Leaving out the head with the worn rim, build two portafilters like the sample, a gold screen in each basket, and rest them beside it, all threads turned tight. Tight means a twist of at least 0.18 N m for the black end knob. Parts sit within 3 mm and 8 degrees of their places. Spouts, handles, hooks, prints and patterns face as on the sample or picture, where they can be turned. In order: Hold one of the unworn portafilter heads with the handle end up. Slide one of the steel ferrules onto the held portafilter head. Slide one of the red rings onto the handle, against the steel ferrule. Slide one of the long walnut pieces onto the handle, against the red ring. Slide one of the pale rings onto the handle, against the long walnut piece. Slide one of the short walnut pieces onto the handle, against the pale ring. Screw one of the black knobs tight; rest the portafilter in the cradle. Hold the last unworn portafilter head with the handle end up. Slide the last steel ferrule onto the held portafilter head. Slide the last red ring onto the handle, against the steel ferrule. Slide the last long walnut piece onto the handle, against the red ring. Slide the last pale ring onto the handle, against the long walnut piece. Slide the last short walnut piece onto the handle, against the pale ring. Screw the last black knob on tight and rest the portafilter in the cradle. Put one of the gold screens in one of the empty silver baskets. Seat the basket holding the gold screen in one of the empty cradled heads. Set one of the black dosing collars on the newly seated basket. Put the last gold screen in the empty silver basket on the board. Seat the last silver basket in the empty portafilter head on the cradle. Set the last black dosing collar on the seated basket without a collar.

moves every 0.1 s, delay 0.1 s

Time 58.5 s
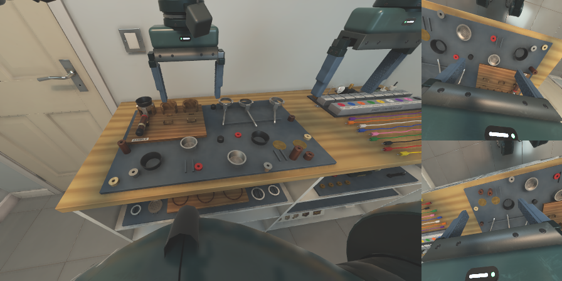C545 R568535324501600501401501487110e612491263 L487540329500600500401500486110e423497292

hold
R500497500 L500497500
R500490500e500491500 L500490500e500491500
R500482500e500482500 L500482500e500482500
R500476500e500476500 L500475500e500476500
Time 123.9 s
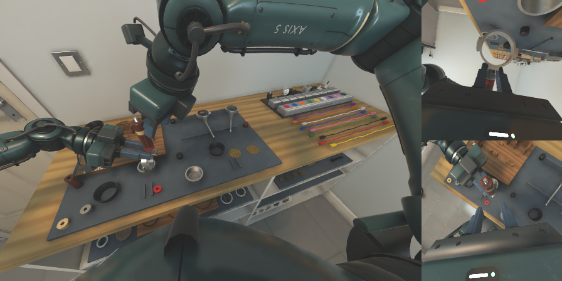C545 R469550314455587522542498591039e566508315 L455579320589544512486500599020e366543251

L500499499 B503487571
B503488568
B502489561
B502491549
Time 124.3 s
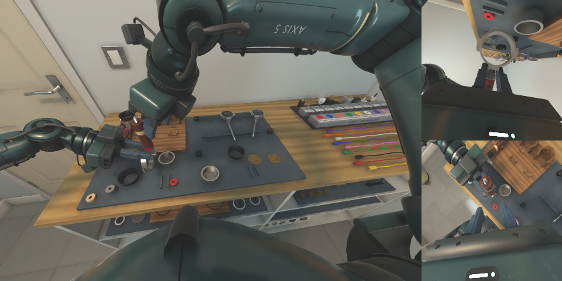C545 R469550314456587522542498591039e566508315 L455579320589544512486500599020e366543250

B501494535
B501497518
hold
hold
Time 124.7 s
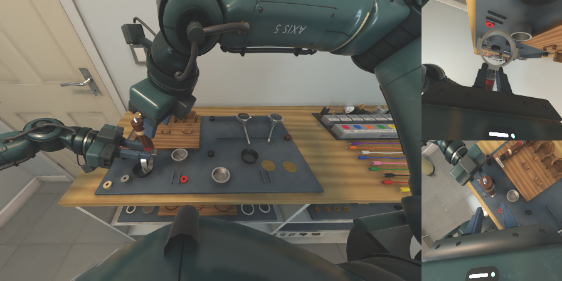C545 R469550314456587522542498591039e566508315 L455579320589544512486500599020e366543250

hold
hold
R506509506499499497500
R512520512498497494500
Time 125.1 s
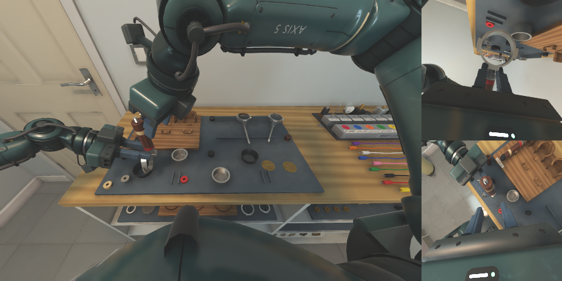C545 R469550314455587522542498591039e566508315 L455579320589544512486500599020e366543251

R519531519497495492500
R523537524496494490500
R525540526496494488500
R525540526496494488500
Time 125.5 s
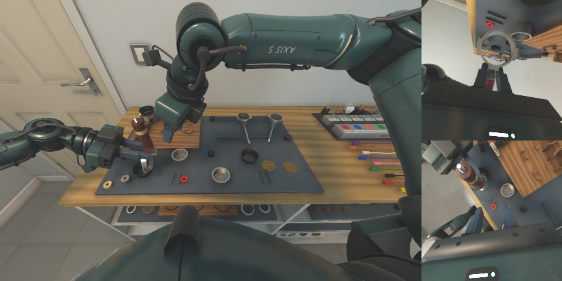C545 R476561321464592516536498593039e570515317 L455578320589544512486500599020e366543251

R525540526496494488500
R526541526496494488500
R526541527497494488500
R525539526497494489500
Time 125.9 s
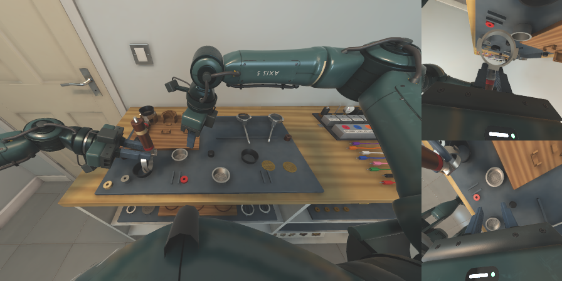C545 R487579332480598508527498596039e572524319 L455578320589544512486500599020e366543251

R523536524496495489500e495512503
R521533522497495490500
R516526517498496492500
R511518512499497495500
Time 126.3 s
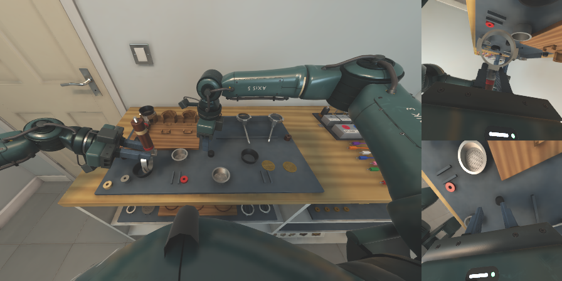C545 R497594342495600501519500598039e571530320 L455578320589544512486500599020e366543251

R506509506
R502502502500500499500
R500499500
hold
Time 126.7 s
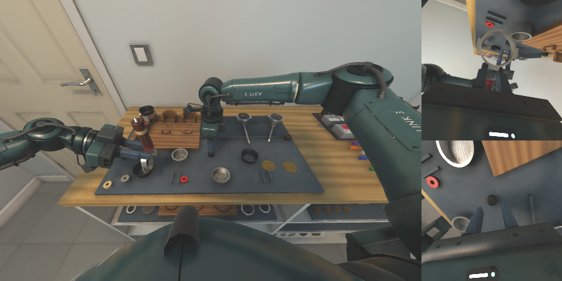C545 R500599345500600500516500599039e570532321 L455578320589544512486500599020e366543251

R500501500
R500509501
R499518502
R499523501
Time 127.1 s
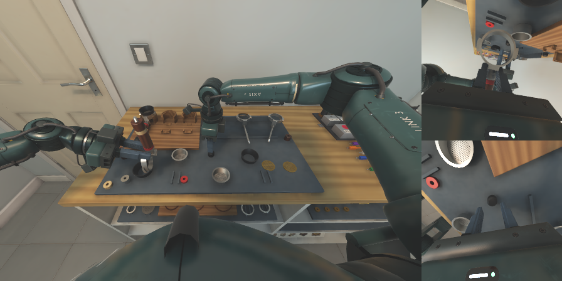C545 R500600346500600500517500599039e569532321 L455578320589544512486500599020e366543251

R499522500
R500517500
R500512500
hold
